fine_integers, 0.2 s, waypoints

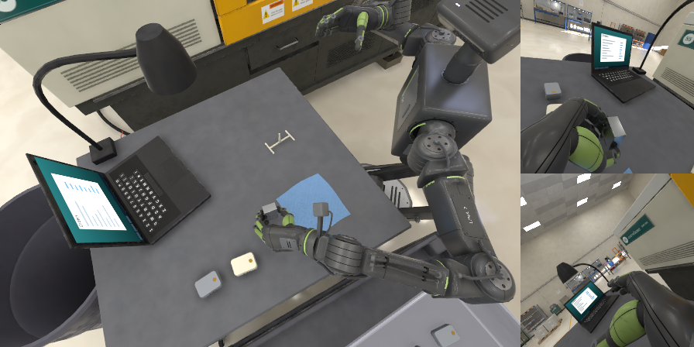R 350 12 1286, 25 96 -10, 95 -22 24, 96, tips 15 -12 123, 21 106 124, 4 106 125, -13 107 122, -28 104 102. L 414 501 1115, 46 -64 -61, -81 -58 0, 30, tips 15 -24 124, 21 -69 125, 4 -70 126, -13 -65 122, -28 -65 109. Camera 313 684 1746, 23 -40 -89, -95 -31 -11
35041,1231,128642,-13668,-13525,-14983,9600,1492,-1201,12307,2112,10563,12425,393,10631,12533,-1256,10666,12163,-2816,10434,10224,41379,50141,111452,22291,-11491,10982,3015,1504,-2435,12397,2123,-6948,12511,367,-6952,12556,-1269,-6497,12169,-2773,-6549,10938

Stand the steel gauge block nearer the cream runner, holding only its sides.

35181,1325,128670,-13654,-13524,-14991,9600,1492,-1200,12307,2113,10562,12425,393,10631,12533,-1256,10666,12164,-2816,10434,10224,45965,42642,110057,21104,-12930,10413,1627,1664,-4031,11993,2106,-6187,12331,405,-6361,12348,-1240,-6312,12132,-2765,-6537,10938
